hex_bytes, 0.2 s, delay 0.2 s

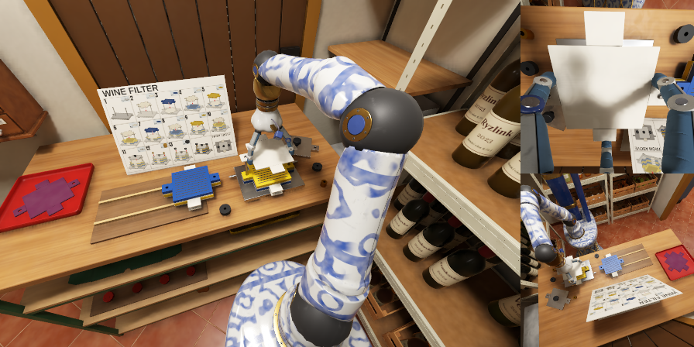R 18 456 524, 0 100 -1, -98 0 20, 142, tips 0 -83 145, 67 36 147, -69 38 146. Base. Camera 593, 0 74 67, 100 0 0

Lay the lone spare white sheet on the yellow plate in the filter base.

7FA80283A800800800191800800800800800800800800800800800800
